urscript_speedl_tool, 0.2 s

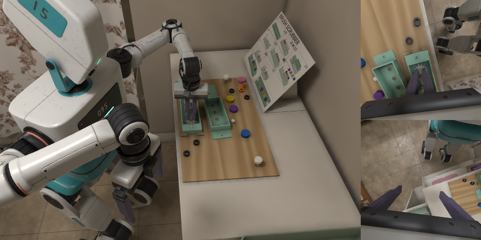R -104 642 349, 0 100 0, 42 0 91, 128. L 24 872 832, 0 100 -1, -100 0 6, 13. Base. Camera 926, -2 73 68, 100 2 0

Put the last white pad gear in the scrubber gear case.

speedl(in_tool([0.000, 0.000, 0.000, 0.00, 0.00, 0.00]), a=5) # right
rq_move(0) # right
speedl(in_tool([0.003, -0.003, 0.016, -0.02, -0.02, 0.09]), a=5) # left
rq_move(255) # left
set_base([0.000, 0.000, 0.00])
